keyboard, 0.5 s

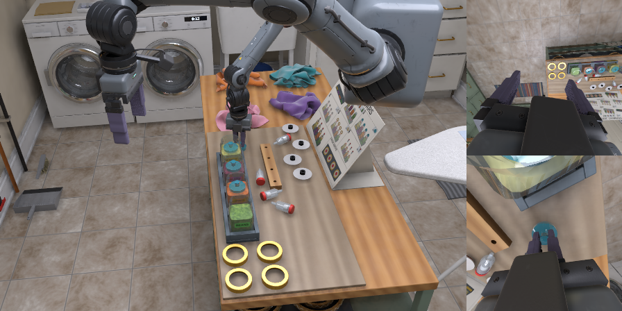R -5 1080 1552, 0 100 0, -99 0 16, 17. L -222 515 818, 0 100 0, 16 0 99, 94. Base. Camera 1121, -2 59 81, 100 3 0

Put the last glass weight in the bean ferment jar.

R> a1 r68 s2 x16
